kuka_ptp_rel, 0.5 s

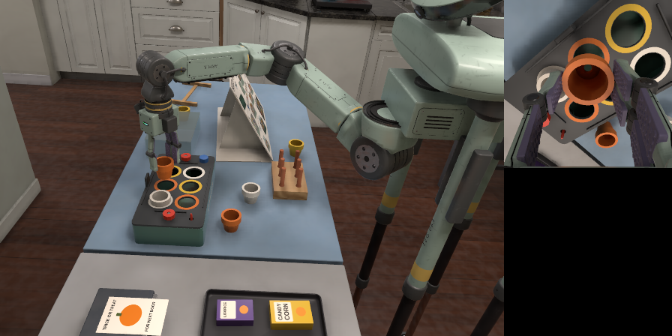R joints 52 109 -87 88 -71 94 75, 766 -55 150, 0 0 -100, -61 -80 0, 51. Torso joints 602. Base. Camera 547 804 710, -1 -83 -55, -100 -2 5

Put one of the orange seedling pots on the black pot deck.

PTP_REL {A1 0.47, A2 -3.42, A3 -3.49, A4 2.96, A5 -3.37, A6 -4.19, A7 1.20}
GRIP(46.3)
